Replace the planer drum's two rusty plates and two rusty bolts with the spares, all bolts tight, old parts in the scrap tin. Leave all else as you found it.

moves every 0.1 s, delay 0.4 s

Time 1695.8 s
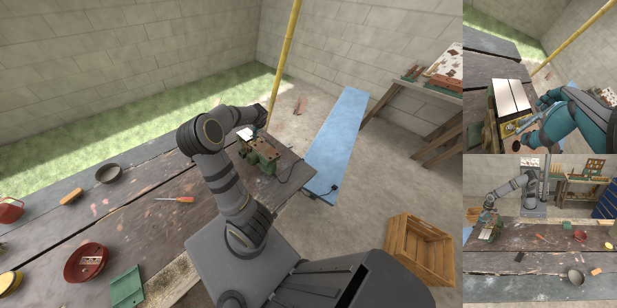C551 R531638397497600496550504587052t513507604i520571605m505572605e479565314 E462552

R504502498498585497500
R503501497498567498500
R503501497498541498500
R501499498499500499500e500503501
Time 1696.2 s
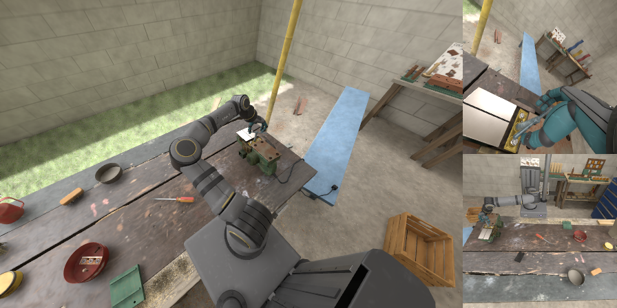C551 R531636399497600500598503518052t513507604i520571605m505572605e467592324 E462552

R499498499499463500500e467497477
R497495500499436500500
R497491499500422500500e450473451
R497489498500416499500
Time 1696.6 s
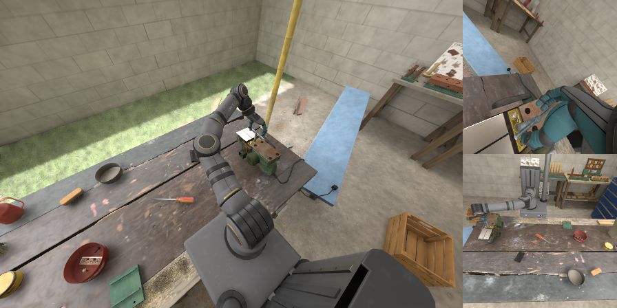C551 R532637398500600501584500446052t513507604i520571605m505572605e480599337 E462552

R498489497500415498500
R499489497500414498500
R500491496500414498500e552400460
R500495496500415499500e585402468
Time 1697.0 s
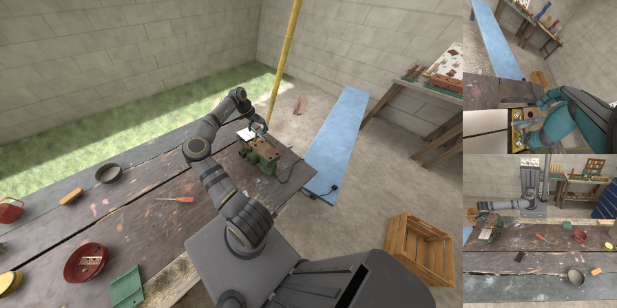C551 R531635399498600500600502490052t513507604i520571605m505572605e470596329 E462552

R500497496501415499500e600422478
R499496498503415499500e594452493
R499492499504414500500e574481511
R500491500504413501500e555505529
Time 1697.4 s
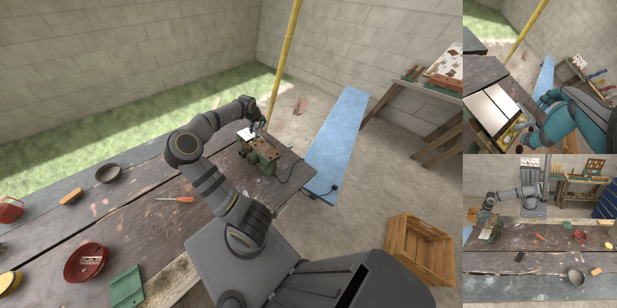C551 R531632398498600498570503572052t513507604i520571605m505572605e471573315 E462552

R501493500503413502500e544522543
R502496500502413503500e540534551
R503499499501415503500e538543552
R503504497500433503500
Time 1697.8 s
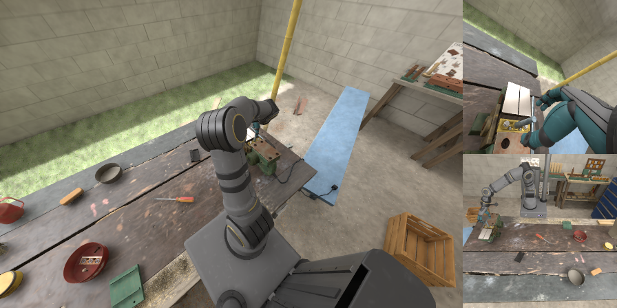C551 R530633397500600496490504599052t513507604i520571605m505572605e497554312 E462552

R503509497499458502500
R502514497499480502500
R500517499
R500515499
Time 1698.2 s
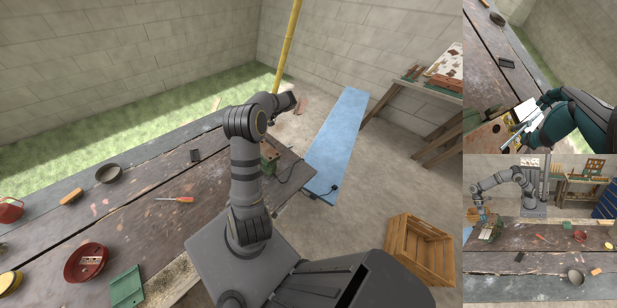C551 R530631397502600500416502554052t513507604i520571605m505572605e509561325 E462552

hold
hold
hold
hold
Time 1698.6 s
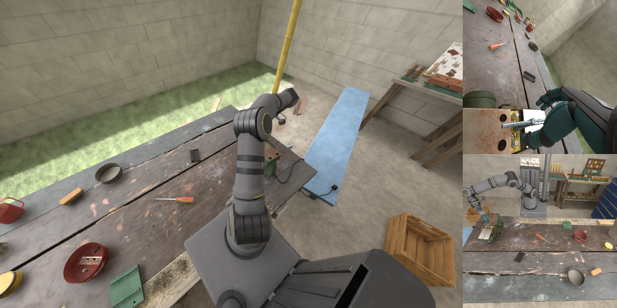C551 R531634396500600500402500520052t513507604i520571605m505572605e514569332 E462552

hold
R499500501500525500500
R498500502500550499500
R497499502500571500500e470461460
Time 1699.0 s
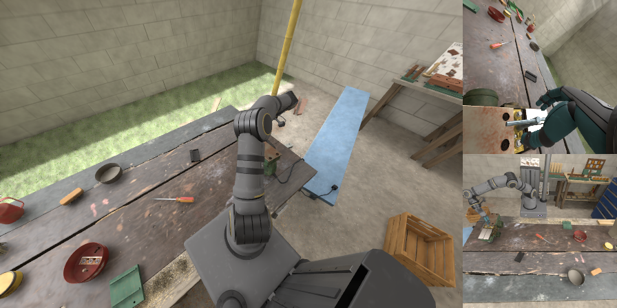C551 R531637396500600500402500520052t513507604i520571605m505572605e514569332 E462552

R498499501500580500500
R499499500500584500500
R500500500500585500500e460476456
R500501500500585500500
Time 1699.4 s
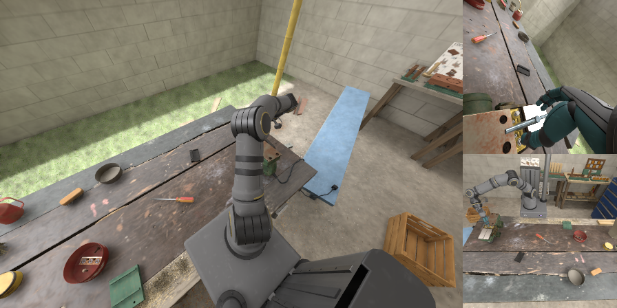C551 R531637397501600500411501545052t513507604i520571605m505572605e512566330 E462552

R500501501501584499500e425518485
R501499503502583498500
R500495506503582497500
R500492507503582496500
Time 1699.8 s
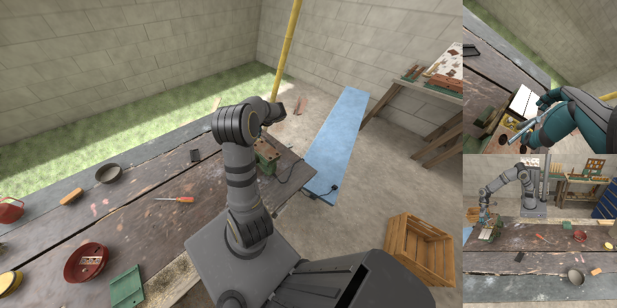C551 R530637397500600498476502597052t513507604i520571605m505572605e502556316 E462552

R499492506502584496500
R500496503501586496500e480590539
R502499501500587496500e510571545
R503502499499587497500
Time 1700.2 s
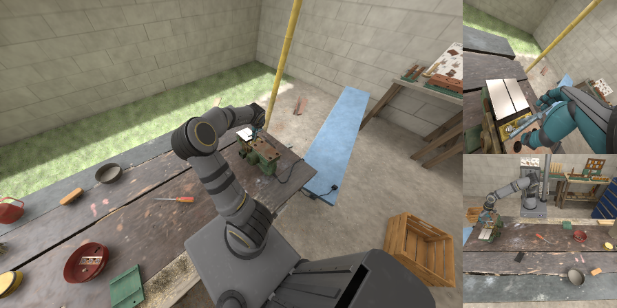C551 R531638397497600497558504581052t513507604i520571605m505572605e479565314 E462552

R504502498499585497500
R503501497498567498500
R503500497498541498500
R501499498499500499500e500502501
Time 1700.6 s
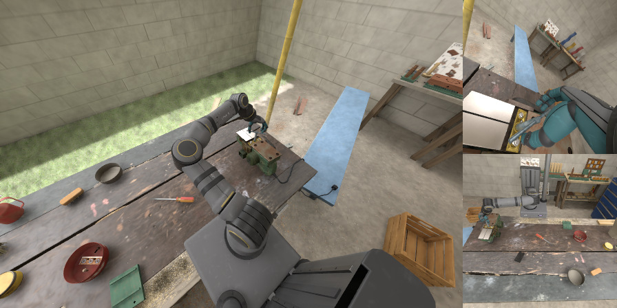C551 R531636399498600501600502507052t513507604i520571605m505572605e467592324 E462552

R499498499499463500500e467498478
R497495500499436501500
R497491499500422500500
R497489498500416499500e463454448
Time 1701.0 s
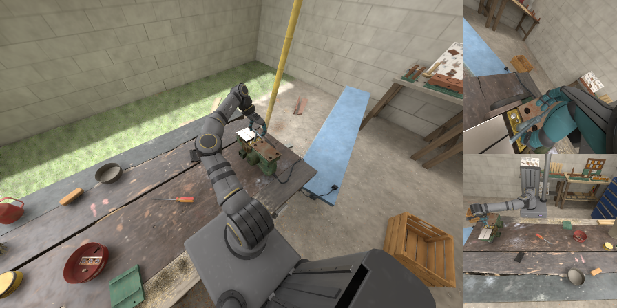C551 R532637398500600500583500444052t513507604i520571605m505572605e480599337 E462552

R498489497500414498500e485435450
R499490497500414498500
R500491496500415498500
R500495496501415499500
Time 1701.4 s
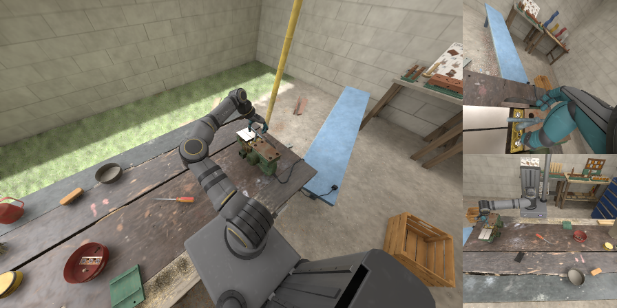C551 R531635399498600500600502501052t513507604i520571605m505572605e470596329 E462552

R500496496501415499500e601421478
R499495498503414499500e594452493
R499492499504414500500e572483512
R500491500504413501500
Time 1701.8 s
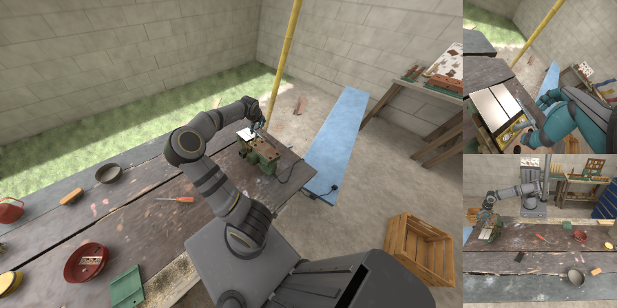C551 R531632398498600498561503579052t513507604i520571605m505572605e471573315 E462552

R501493500503413502500
R502496500502413502500
R503499498501415503500
R503504497500434503500
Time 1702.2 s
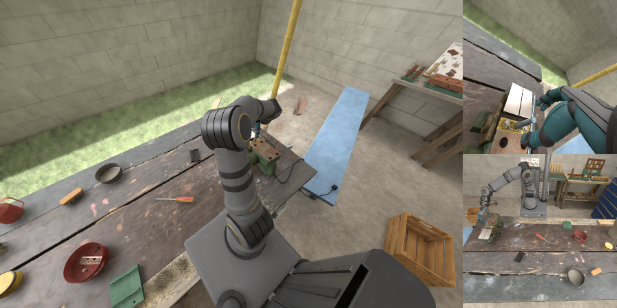C551 R530632397501600497478503598052t513507604i520571605m505572605e498554312 E462552

R503509497499458503500
R502514498
R501517499499494501500e501511509
R500515500500518500500e490495496
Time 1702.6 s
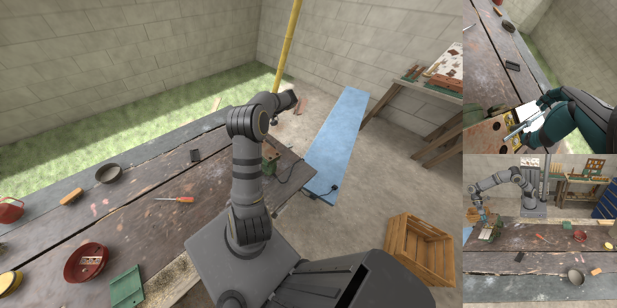C551 R530631397502600501410502544052t513507604i520571605m505572605e510561325 E462552

R498510501500544500500e479478480
R497504501500566499500e471465464
R498501500500578500500e467461454
R499500500500583500500
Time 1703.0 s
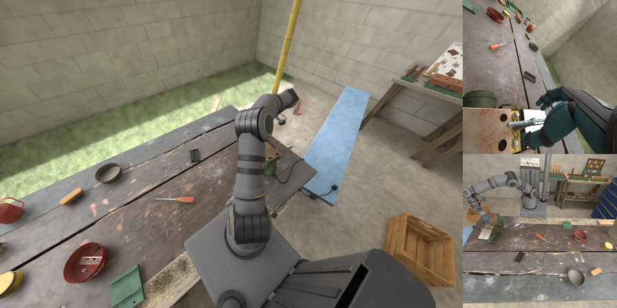C551 R531635397500600500402500520052t513507604i520571605m505572605e515568332 E462552

R499500500500585500500
R500501501500585500500e452488465
R500501501500584500500
R501499503502583499500
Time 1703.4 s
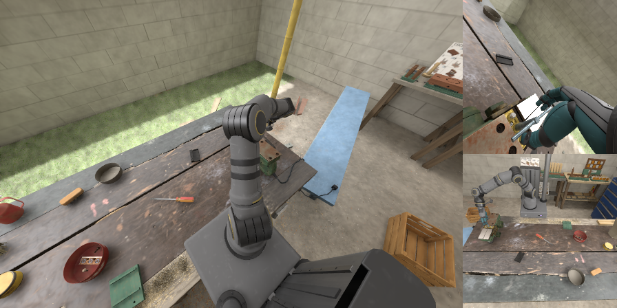C551 R530637397501600500433501575052t513507604i520571605m505572605e508561324 E462552

R500496505503582497500
R500493506503583496500
R499492506502584496500e436604527
R500495504501585496500e471595536
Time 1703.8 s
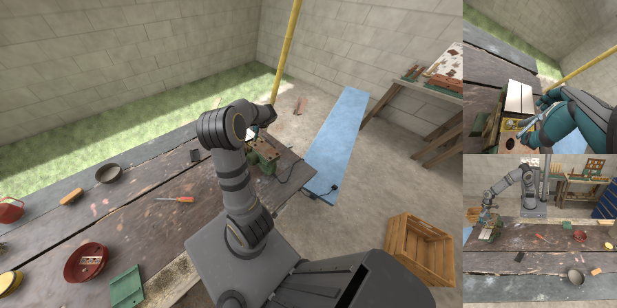C551 R531638397499600496515504599052t513507604i520571605m505572605e495555313 E462552

R501499502500587496500e504575544
R502501500499587497500
R503502498499587497500
R504501497498572497500
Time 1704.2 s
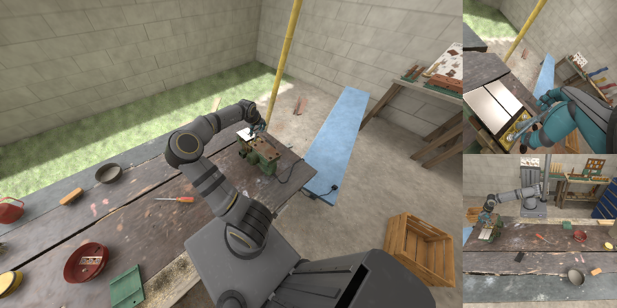C551 R531637398497600499585503553052t513507604i520571605m505572605e469578317 E462552

R503501496498547498500
R502500497498524499500
hold
hold
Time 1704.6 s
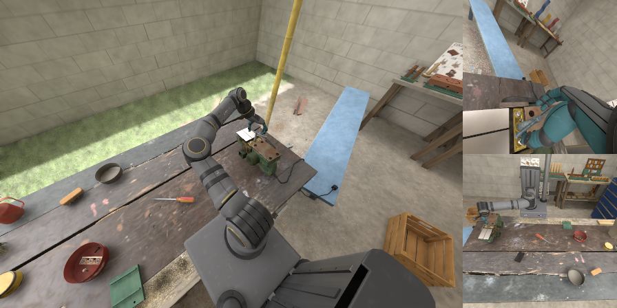C551 R531637399498600501595502468052t513507604i520571605m505572605e472597331 E462552

hold
hold
R500499500500496500500e496503499
R499499501500475500500e475501486
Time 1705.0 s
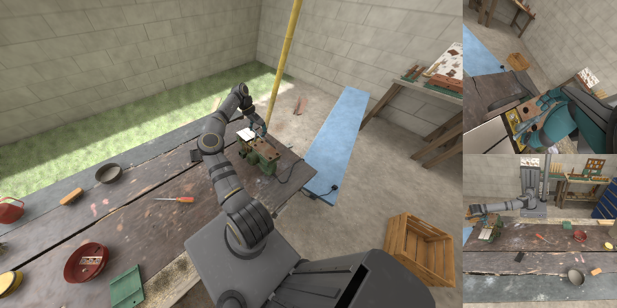C551 R532637398500600500581500441052t513507604i520571605m505572605e482599338 E462552

R498497501500451500500
R497494501500431500500e445484455
R497490499500420500500e451469449
R498489498500416499500e467451448
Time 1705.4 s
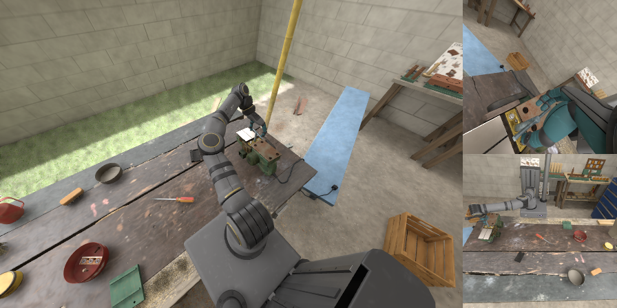C551 R532637398500600500582500442052t513507604i520571605m505572605e483599338 E462552

R499488497500414498500e491430451
R500489496501414498500e522409455
R500492496501414498500
R500496495501415499500
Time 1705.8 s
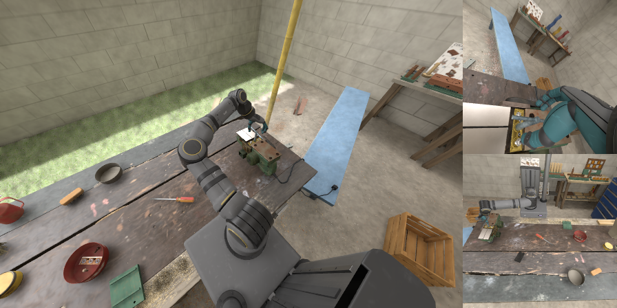C551 R531635399498600500600502506052t513507604i520571605m505572605e470595328 E462552

R500497496501415499500e602427481
R499494498503414499500e591459497
R499491500504414500500e569488515
R500491501504413501500e551509532
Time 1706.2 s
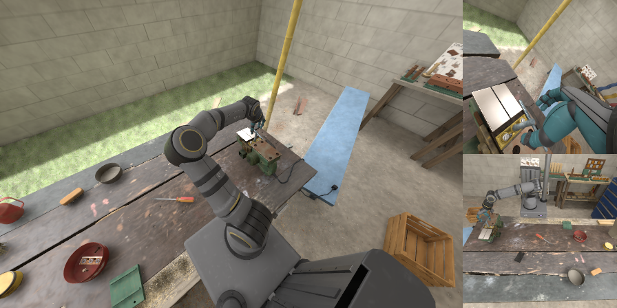C551 R531633398498600498558503582052t513507604i520571605m505572605e472572315 E462552

R501494500503413502500e542525545
R503497499502413503500e540536551
R504500498500418503500
R504505497500439503500
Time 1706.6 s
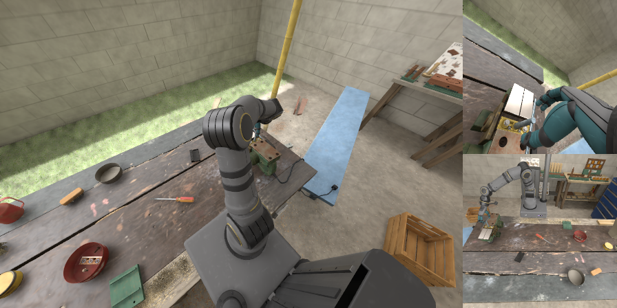C551 R530632397501600497474503596052t513507604i520571605m505572605e498554312 E462552

R503510497499463502500
R501515498
R500517499499498501500
R499514500500523500500
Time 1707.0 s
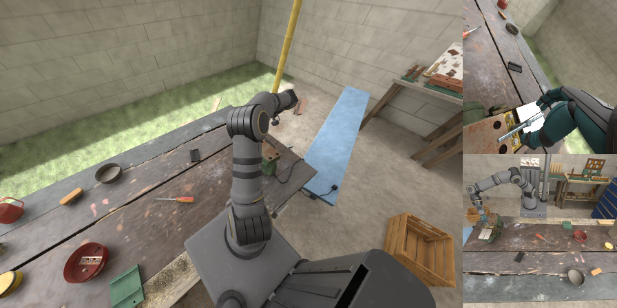C551 R531631397502600500409502541052t513507604i520571605m505572605e510562326 E462552

R498508501500549500500e479474476
R497503501500569500500e469463462
R498500501500580500500
R499500501500584500500
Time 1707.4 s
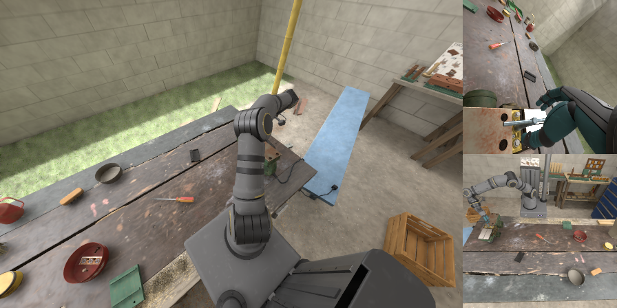C551 R531635396500600500402500521052t513507604i520571605m505572605e514569332 E462552

R500500500500586500500e461476455
R500501500500585500500
R500501501501584499500e425518484
R500498503502582498500
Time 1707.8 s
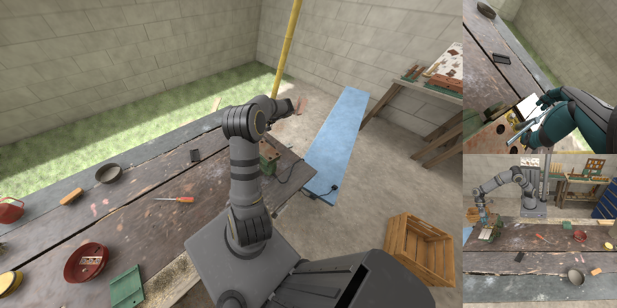C551 R530637397501600499437501577052t513507604i520571605m505572605e507560324 E462552

R500495506503582497500
R500492506503582496500
R500493506503584496500
R500496503501586496500e480590539
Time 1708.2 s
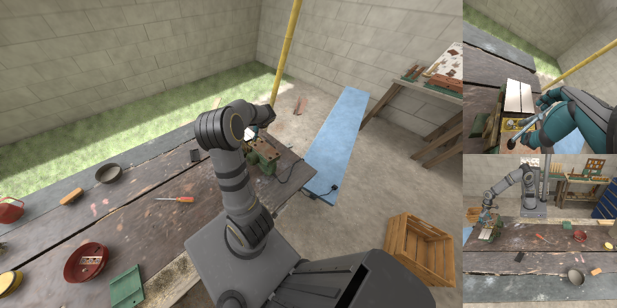C551 R531639397498600496520504598052t513507604i520571605m505572605e494556313 E462552

R502499501500587497500e510571545
R503501499499587497500
R503502498499585497500
R503501497498567497500
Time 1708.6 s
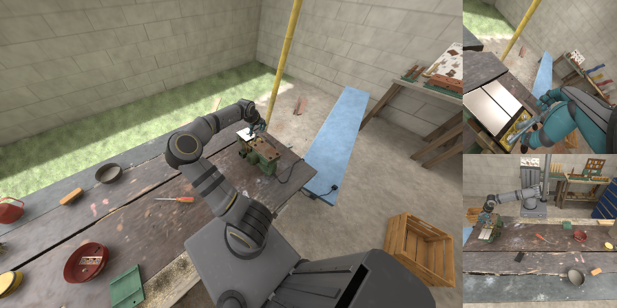C551 R531637398497600499587503550052t513507604i520571605m505572605e468580318 E462552

R503500497498541498500
R501499498498501499500
R499498500499463501500e469496479
R497495500499436501500
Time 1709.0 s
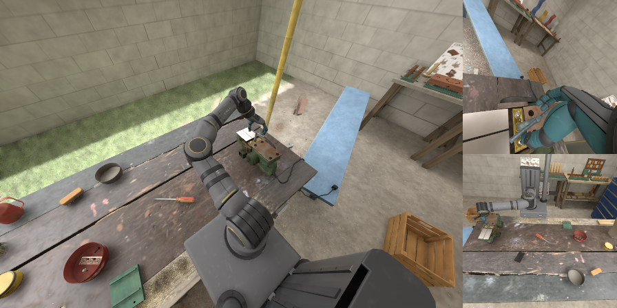C551 R531637399499600501593502464052t513507604i520571605m505572605e473598332 E462552

R497491500500422500500
R497489498500416499500e462455447
R498489497500414498500e485435450
R499490496501414498500e515415454
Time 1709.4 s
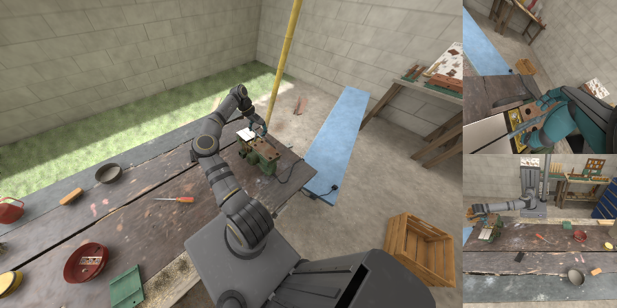C551 R532637398499600500592501461052t513507604i520571605m505572605e478599335 E462552

R500491496501415498500
R501495496501415499500
R500496496501415499500e601421479
R500495498502414499500e594451494
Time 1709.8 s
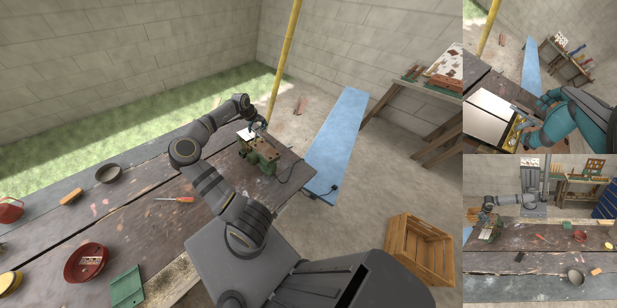C551 R531634399498600499589502545052t513507604i520571605m505572605e466588321 E462552

R499492499504414500500e573482512
R500491501504413501500
R501493500504413502500
R502496500502413502500
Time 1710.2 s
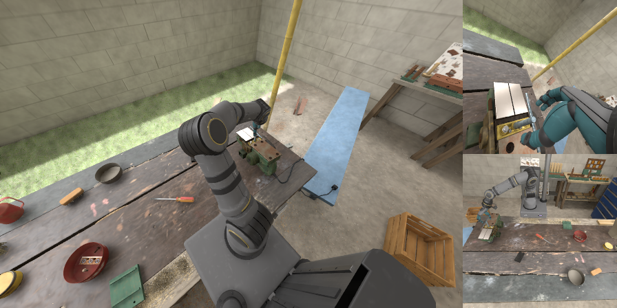C551 R531634397499600496522504597052t513507604i520571605m505572605e485559312 E462552

R503499498501415502500
R503504497500434503500
R503509497499458503500
R502514498499480502500
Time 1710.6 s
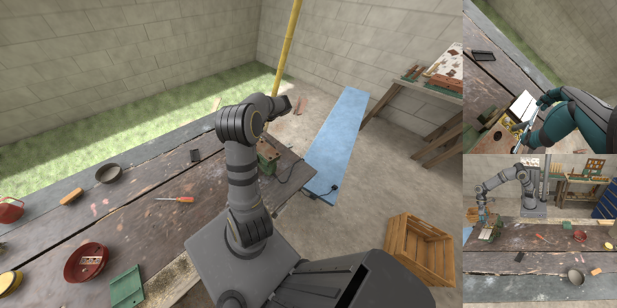C551 R530631397502600499438502578052t513507604i520571605m505572605e504556317 E462552

R501517499e502512510
R500515499
hold
hold
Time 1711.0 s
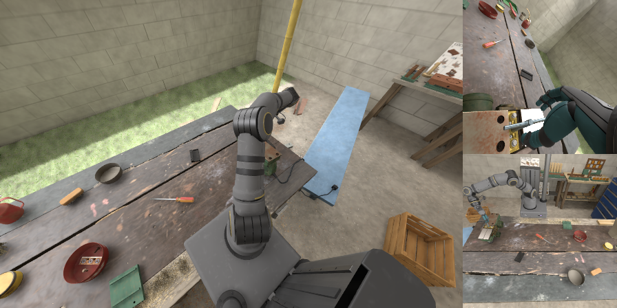C551 R531632397501600500403500523052t513507604i520571605m505572605e514566330 E462552

hold
hold
hold
R499500501500525500500
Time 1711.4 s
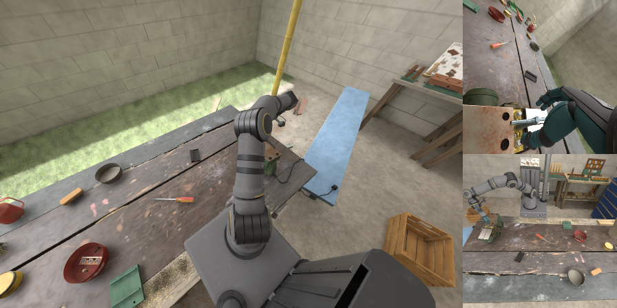C551 R531637396500600500402500519052t513507604i520571605m505572605e515569332 E462552

R498500502500550500500
R497499502500571500500e470461460
R498499501500581500500
R499499500500584500500
R499500500500586500500e460476456
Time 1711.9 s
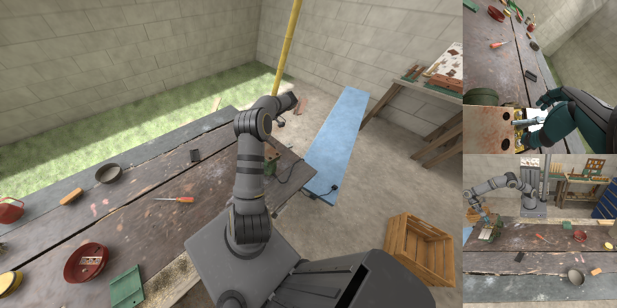C551 R531637396500600500403500523052t513507604i520571605m505572605e514569332 E462552

R500501500500585500500
R500501501501584499500e424518485
R501499503502582498500
R500495506503581497500
